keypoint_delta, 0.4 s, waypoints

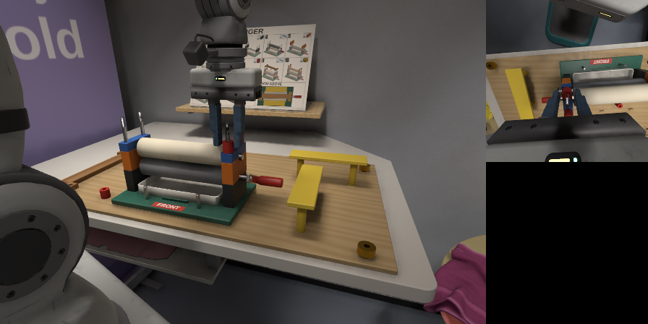R -30 143 476, -1 100 0, -95 -1 32, 29. Camera 299, -1 36 93, 100 2 0

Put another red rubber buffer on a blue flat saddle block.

R491429503506501499496501503
